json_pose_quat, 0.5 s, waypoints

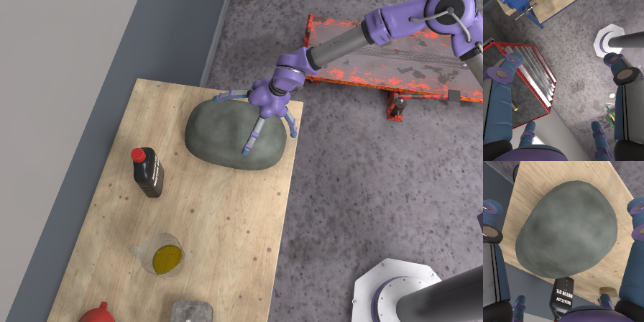R 653 -589 1027, 39 -2 -92, 34 93 12, 195, tips 0 -136 163, 140 0 161, 0 136 163, -140 0 161. L 432 662 1404, 0 0 -100, 0 -100 0, 195, tips 0 110 179, 110 0 179, 0 -110 179, -110 0 179. Camera 707 98 2187, 0 -42 -91, -99 10 -5
{"right": {"position": [0.653, -0.589, 1.027], "rotation": [0.199, 0.181, 0.963, 0.026], "gripper": 0.195, "thumb": [0.000, -0.136, 0.163], "index": [0.140, 0.000, 0.161], "middle": [0.000, 0.136, 0.163], "ring": [-0.140, 0.000, 0.161]}, "left": {"position": [0.432, 0.662, 1.404], "rotation": [0.000, 1.000, 0.000, 0.000], "gripper": 0.195, "thumb": [0.000, 0.110, 0.179], "index": [0.110, 0.000, 0.179], "middle": [0.000, -0.110, 0.179], "ring": [-0.110, 0.000, 0.179]}}

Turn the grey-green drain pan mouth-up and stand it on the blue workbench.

{"right": {"position": [0.669, -0.590, 0.964], "rotation": [0.198, 0.181, 0.963, 0.026], "index": [0.140, 0.000, 0.160], "middle": [0.000, 0.137, 0.163], "ring": [-0.140, 0.000, 0.160]}}
